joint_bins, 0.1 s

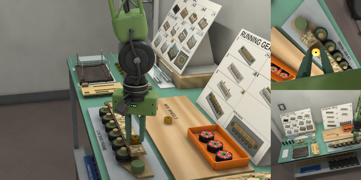R joints 12 60 109 1 11 -77, 801 -156 58, 0 0 -100, -90 43 0, 24. Torso joints 858. Base. Camera 559 -1020 580, 25 89 -39, 96 -27 0

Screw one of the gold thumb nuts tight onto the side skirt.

128 128 128 128 128 159 0 128 128 128 128
